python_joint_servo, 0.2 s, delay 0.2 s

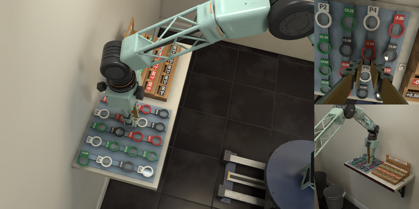R joints -12 59 69 2 60 12, 941 206 20, -14 0 -99, -1 -100 0, 23. Torso joints 170. Base. Camera 784 750 1146, 7 -48 -87, -97 -24 6
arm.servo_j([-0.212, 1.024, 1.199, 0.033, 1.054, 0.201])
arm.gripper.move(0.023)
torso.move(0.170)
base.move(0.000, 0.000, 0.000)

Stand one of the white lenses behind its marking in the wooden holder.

arm.servo_j([-0.208, 0.906, 1.395, 0.009, 0.830, 0.185])
arm.gripper.move(0.013)
